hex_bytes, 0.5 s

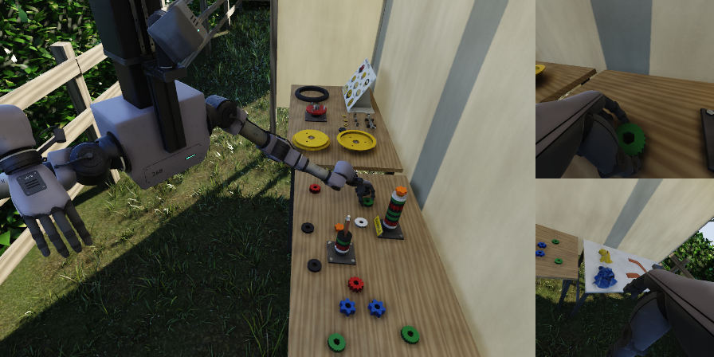R -398 474 443, 0 100 0, 70 0 -71, 96, tips 15 -12 123, 26 105 124, 5 106 125, -16 106 122, -40 102 103. L 478 1030 1135, 26 89 -37, -77 -5 -64, 32, tips 14 -14 124, 23 -78 125, 5 -44 71, -11 -40 62, -27 -38 57. Base. Camera 1867, 0 62 79, 100 0 0

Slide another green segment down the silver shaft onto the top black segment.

800800800800800800000800800800800800800800800800800800800800800800AC1AF15CA7887F2909D1F80F7FD7FD7F380C7F58007FF7C47FF7F37CA7FF7F37D5800800800
